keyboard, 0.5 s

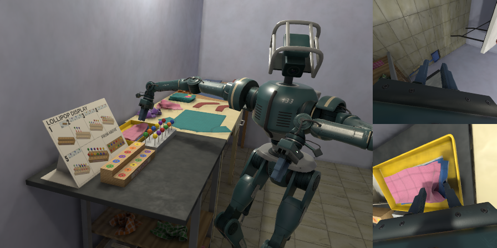R -241 587 1746, -25 93 -28, 29 35 89, 42. L 341 478 889, -42 82 -39, -60 -57 -56, 28. Base. Camera 659, 2 33 94, 100 -7 0

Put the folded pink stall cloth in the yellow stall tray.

R> d1 r3 w2
